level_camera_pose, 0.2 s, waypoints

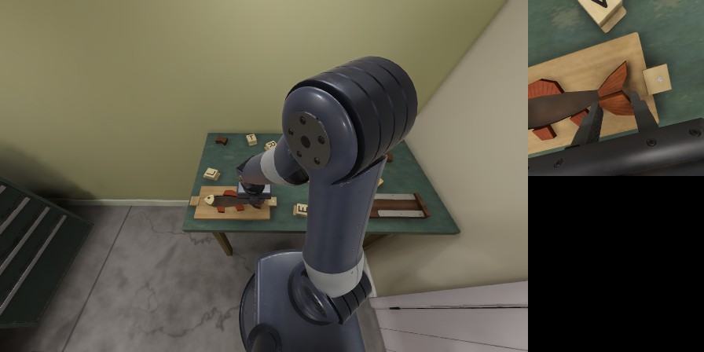R -31 621 335, 0 99 14, 100 0 -1, 40. Base. Camera 673, 0 81 58, 100 0 0
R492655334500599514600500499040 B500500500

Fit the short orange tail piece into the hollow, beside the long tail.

R492656333500599514600500499027
